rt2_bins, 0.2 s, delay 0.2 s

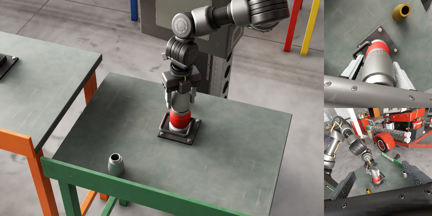R 402 -164 467, 34 88 -32, 93 -36 -1, 110. L 424 137 128, 0 0 -100, -72 69 0, 68. Camera 1477 623 1229, -63 -33 -70, -46 89 0

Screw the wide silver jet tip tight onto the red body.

0 128 128 128 128 128 128 0 128 128 128 126 129 220 98
